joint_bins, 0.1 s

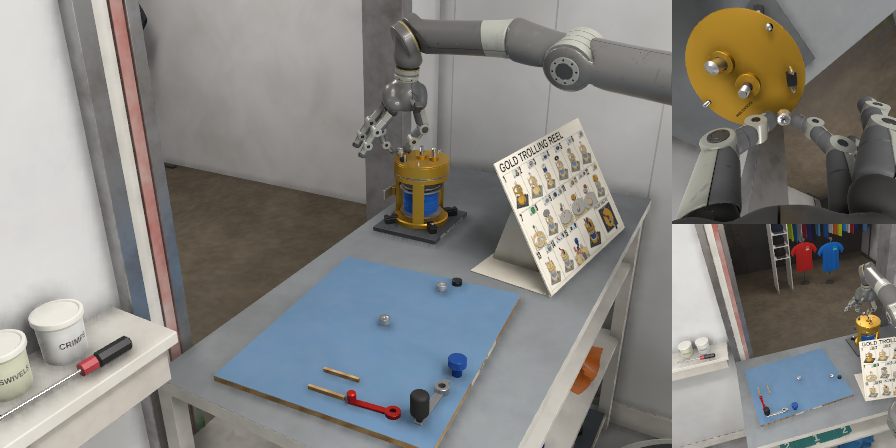R joints 3 76 -18 18 -13 95 -82, 871 -91 1007, 13 -4 -99, 70 71 6, 17, tips 0 -21 175, 30 103 173, 0 19 178, -30 104 172. Torso joints 818. Base. Camera 98 1320 1522, 52 -75 -41, -83 -56 -4

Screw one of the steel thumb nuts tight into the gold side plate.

132 140 126 103 123 145 123 2 128 128 128 128 128 128 128 128 128 128 128 128 128 128 128 128
